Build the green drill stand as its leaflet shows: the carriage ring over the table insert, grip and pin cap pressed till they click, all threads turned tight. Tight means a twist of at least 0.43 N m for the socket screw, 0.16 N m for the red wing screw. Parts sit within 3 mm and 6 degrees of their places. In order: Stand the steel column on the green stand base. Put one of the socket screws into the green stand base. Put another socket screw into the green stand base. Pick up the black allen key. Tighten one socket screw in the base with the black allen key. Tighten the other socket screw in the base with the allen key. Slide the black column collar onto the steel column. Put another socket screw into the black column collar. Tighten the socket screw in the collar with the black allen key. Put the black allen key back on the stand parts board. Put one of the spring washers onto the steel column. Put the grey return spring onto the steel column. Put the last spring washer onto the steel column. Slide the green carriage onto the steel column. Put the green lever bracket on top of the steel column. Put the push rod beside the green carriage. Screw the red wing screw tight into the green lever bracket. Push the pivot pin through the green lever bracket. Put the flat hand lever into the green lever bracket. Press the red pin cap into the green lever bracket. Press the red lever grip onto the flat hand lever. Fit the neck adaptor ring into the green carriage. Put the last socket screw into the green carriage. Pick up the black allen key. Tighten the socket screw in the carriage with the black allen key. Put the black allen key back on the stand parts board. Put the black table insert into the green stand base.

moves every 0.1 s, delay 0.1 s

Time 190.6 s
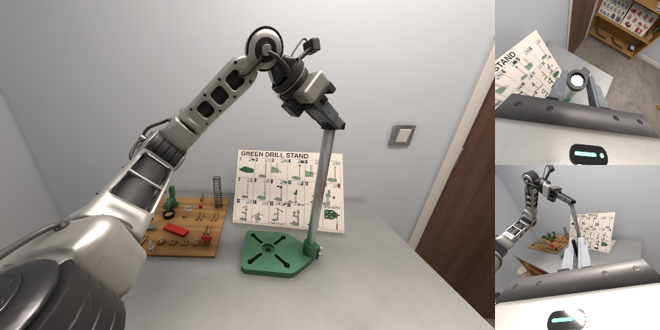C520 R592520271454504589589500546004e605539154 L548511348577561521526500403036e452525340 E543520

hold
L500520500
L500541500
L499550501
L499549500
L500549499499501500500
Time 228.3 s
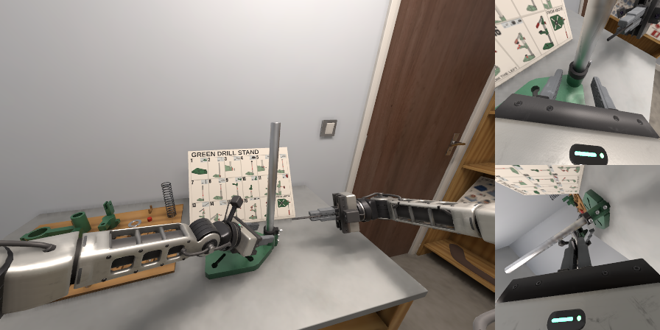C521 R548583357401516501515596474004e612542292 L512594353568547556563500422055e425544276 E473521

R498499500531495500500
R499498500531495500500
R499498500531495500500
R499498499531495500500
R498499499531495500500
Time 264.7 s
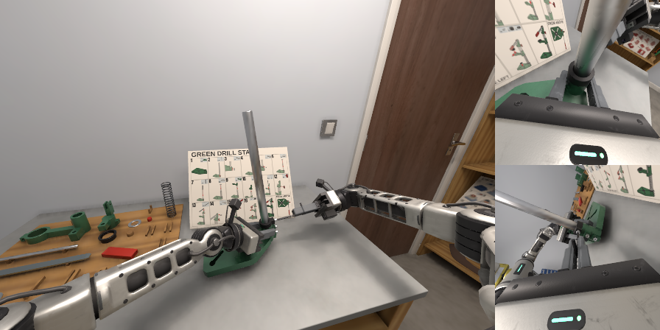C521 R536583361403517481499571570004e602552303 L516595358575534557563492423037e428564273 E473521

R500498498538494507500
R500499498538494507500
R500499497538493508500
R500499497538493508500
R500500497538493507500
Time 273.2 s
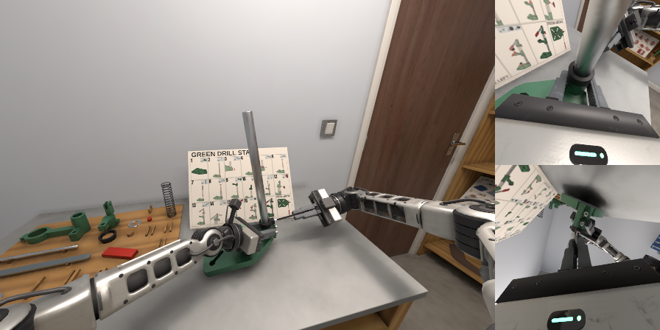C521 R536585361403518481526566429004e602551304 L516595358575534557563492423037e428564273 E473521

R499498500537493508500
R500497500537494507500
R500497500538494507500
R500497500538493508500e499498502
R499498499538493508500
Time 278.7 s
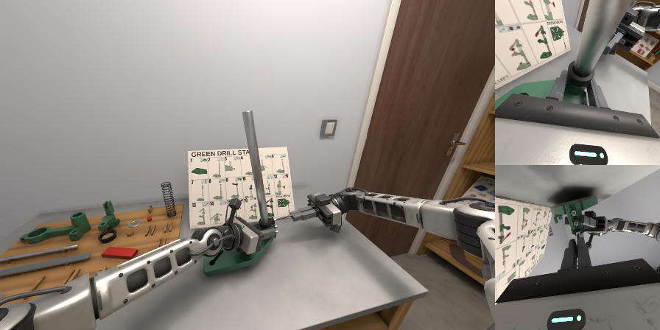C521 R535586359403517481518494402004e602550304 L516595358575534557563492423037e428564273 E473521

R500499498462506493500
R500499498462506492500
R500498498463507492500
R500498498465507493500
R500499499478504496500
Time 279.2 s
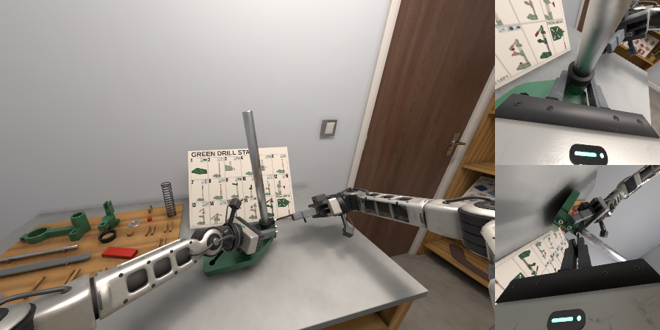C521 R535585358403517481501430429004e603549303 L516595358575534557563492422037e428564273 E473521

hold
R500500499499500500500
R500499499
hold
R500499499498500499500e500496500
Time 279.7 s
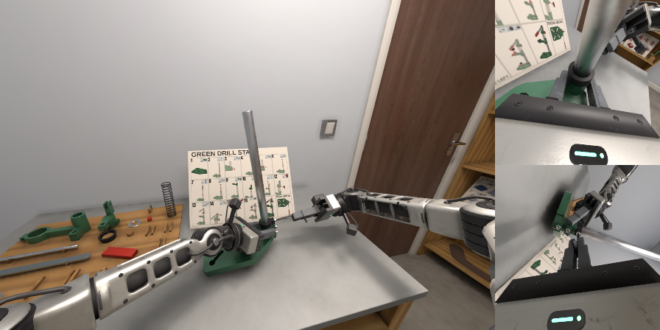C521 R535585358403517481497417444004e603548303 L516595358575534557563492422037e428564273 E473521

R500499499487502497500e500495500
R500498499477504495500
R500499499483503497500
R500499499494501499500
hold
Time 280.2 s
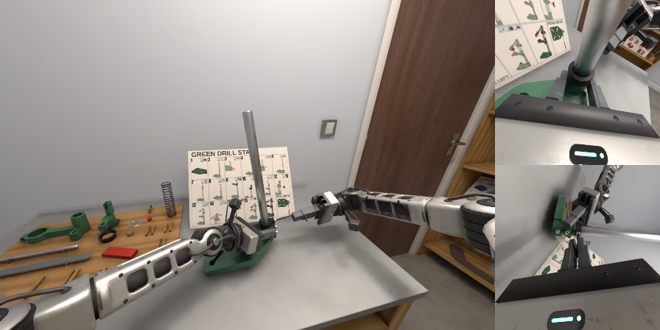C521 R535585358403517481490407465004e603547303 L516595358575534557563492422037e428564273 E473521

hold
R500499500487502498500
R500498499476504495500
R500498499482503496500
hold
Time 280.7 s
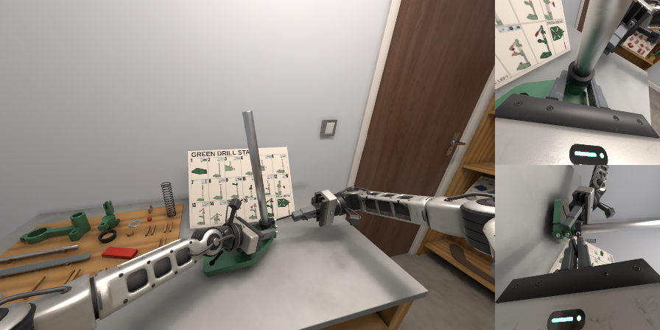C521 R535584358403517481485402486004e603547303 L516595358575534557563492422037e428564273 E473521

R500500500499500500500
hold
R500500499498501500500
R500499499487503498500
R500498499477504495500
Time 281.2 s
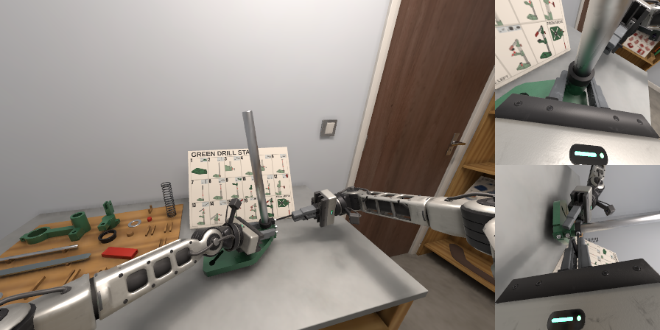C521 R535585358403517481484402492004e603547303 L516595358575534557563492422037e428564273 E473521

R499498500483503496500
R500499499493501499500
R500500499
hold
R500500499499500499500
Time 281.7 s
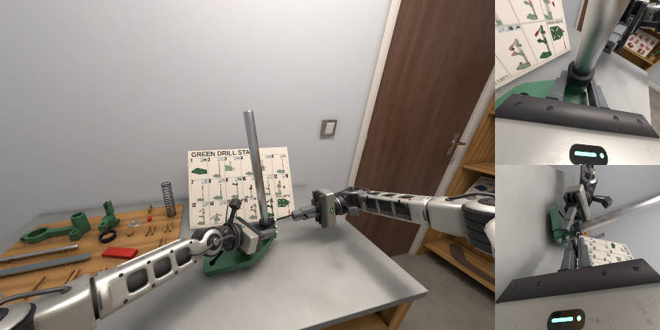C521 R535584358403517481481403512004e603547303 L516595358575534557563492422037e428564273 E473521

R500500499495501498500
R500499499491501498500
R500500500493501499500
R500500500497500499500
hold
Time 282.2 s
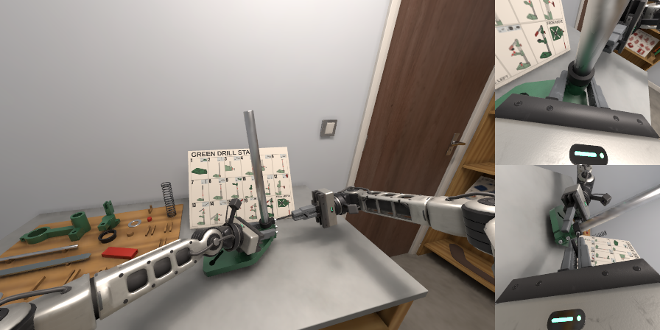C521 R535584358403517481480404520004e603547303 L516595358575534557563492422037e428564273 E473521

hold
R500500499504499500500
R500500499507499501500
R503500499
R505499500
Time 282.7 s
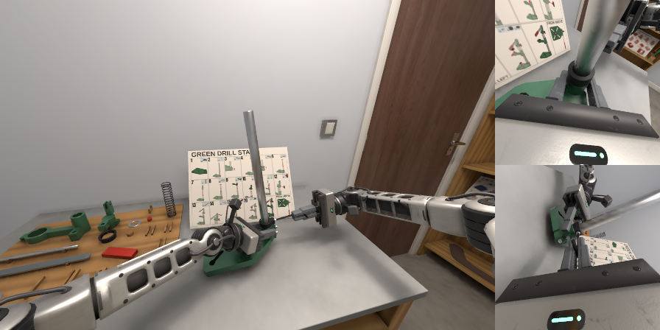C521 R535584358403517481480403514004e604547303 L517595358575534557563492422037e428564273 E473521

R505499501512498502500
R504500501527495505500
R502501500534494506500
R500501500535494507500
R500501500534494507500
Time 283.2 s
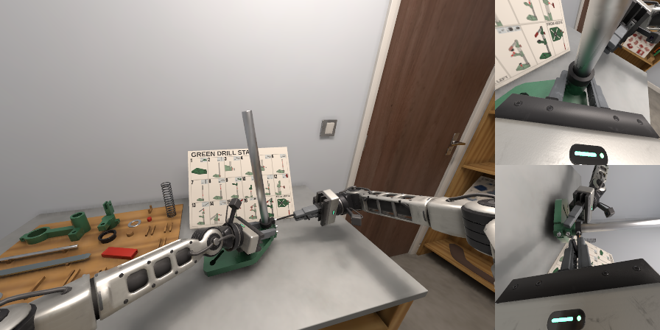C521 R536585358403517481488404476004e603547303 L517594358575533557563492422037e428564273 E473521

R500501500534494507500
R499501500535494506500
R499501501535494506500
R500500501535494507500
R500500501535494507500
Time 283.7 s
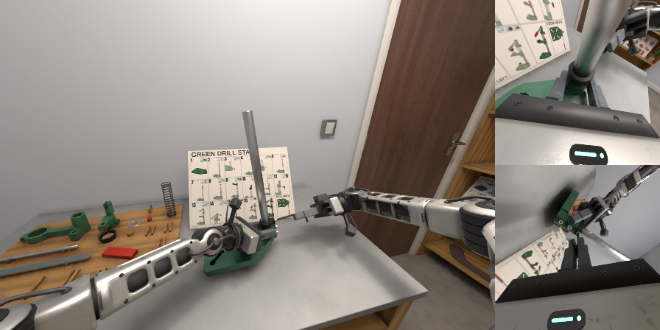C521 R536585359403517481506443418004e603549303 L517594358575534557563492422037e428564273 E473521

R500500502535494507500e498499502
R499501502534494507500
R499500501534494507500
R499500501535494506500
R500499502535494506500
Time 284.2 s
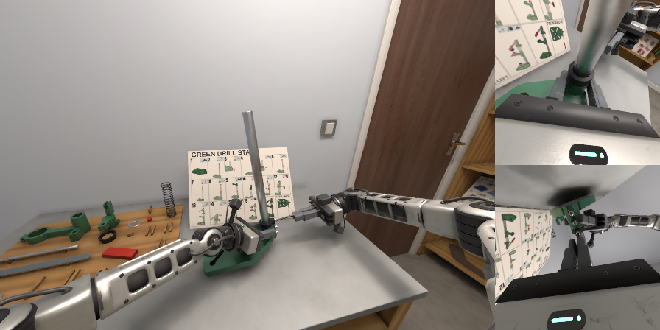C521 R536586360403517481519498402004e602549304 L517595358575534557563492423037e428564273 E473521

R499499501535494507500
R499499501534494507500
R499498501532495506500
R497499500520497504500
R495500498506499501500
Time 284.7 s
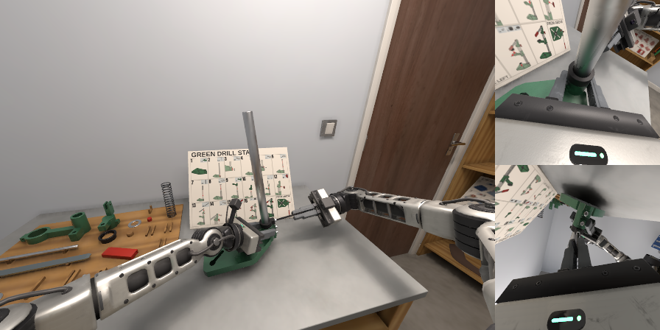C521 R535586361403517481525558422004e602551304 L517595358575534557563492422037e428564273 E473521

R496501498492501499500
R498500498482503497500
R499500498476504495500
R500500499476504495500
R500500499484503497500
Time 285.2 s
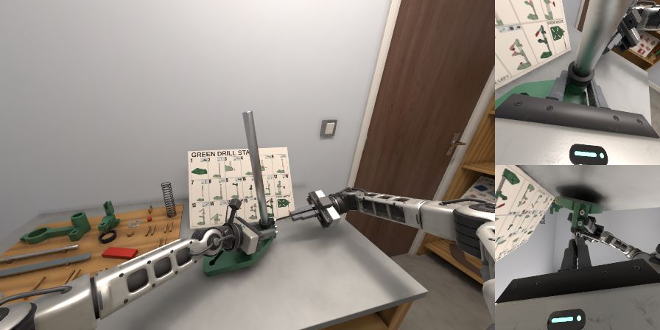C521 R534586360403517481524534409004e602550304 L516595358575534557563492423037e428564273 E473521

hold
R500500499498500499500
hold
hold
R500500499486503497500
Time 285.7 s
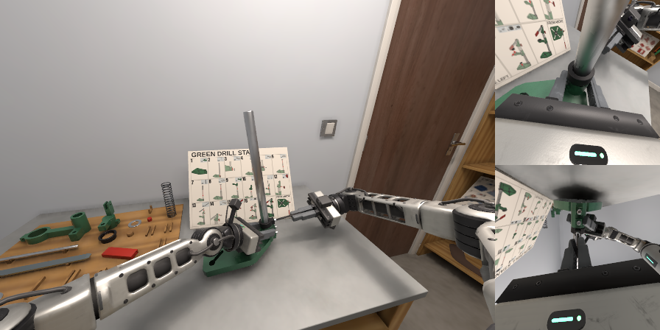C521 R534586360403517481523525406004e602550304 L516595358575534557563492422037e428564273 E473521

R500500498475504494500
R500500498481503495500
R500500499492502498500
hold
hold
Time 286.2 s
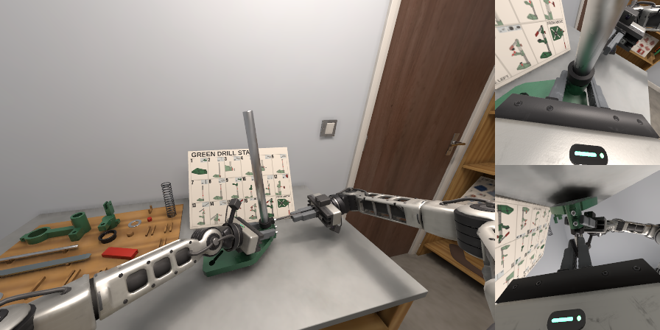C521 R535586359403517481520502402005e602550304 L516595358575534557563492422037e428564273 E473521

R500499501505500501500
R501499501512498502500
R502499501513498502500
R505499501511498502500
R510498502507499501500
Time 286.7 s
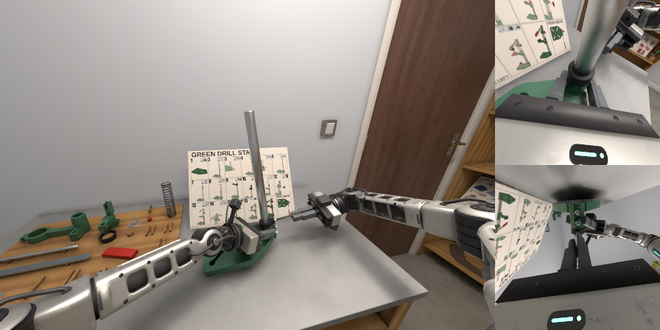C521 R535586360403517481522518404004e602550304 L517595358575534557563492422037e428564273 E473521

R515497503
R521495503
R520495503
R513497502501499501500
hold
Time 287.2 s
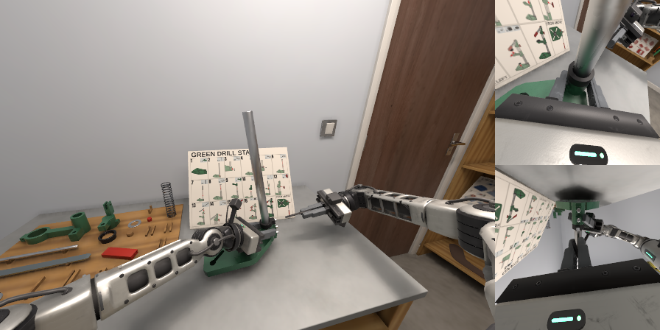C521 R544584362403518482522522405004e602550304 L517595358575534557562492422037e428565273 E473521

R499500499500500500500
hold
hold
L501505500500500503500
L504511501499500507500
